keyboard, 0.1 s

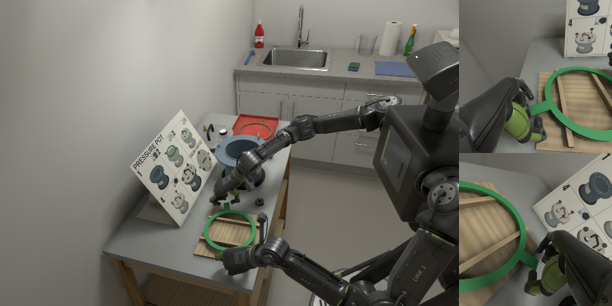R -59 882 874, 1 100 6, -99 1 -11, 22, tips 16 21 106, 17 73 107, 6 43 74, -10 40 66, -21 39 59. L -28 880 627, -6 87 49, 100 1 10, 23, tips 17 -20 106, 17 -73 107, 6 -44 74, -10 -40 66, -22 -39 59. Base. Camera 910, -3 59 81, 100 5 0

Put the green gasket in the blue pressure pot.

R> f2 x1 L> f2 x1
